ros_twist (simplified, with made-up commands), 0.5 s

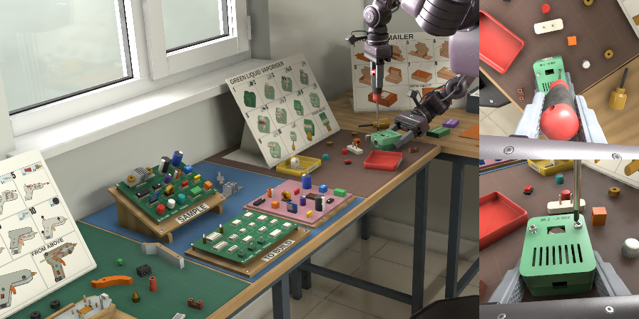R 454 -67 758, 20 87 -45, 97 -23 -1, 66. L 486 -38 954, -1 0 -100, 87 -49 0, 33. Base. Camera -827 1508 1478, 75 -56 -36, -62 -78 -6

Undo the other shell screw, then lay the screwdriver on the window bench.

right_twist: {linear: {x: -0.001, y: 0.000, z: 0.000}, angular: {x: 0.00, y: 0.00, z: 0.00}}
right_gripper: {position: 0.056}
left_twist: {linear: {x: 0.008, y: -0.007, z: 0.000}, angular: {x: -0.01, y: 0.01, z: -2.09}}
left_gripper: {position: 0.023}
cmd_vel: {linear: {x: 0.000, y: 0.000}, angular: {z: 0.000}}
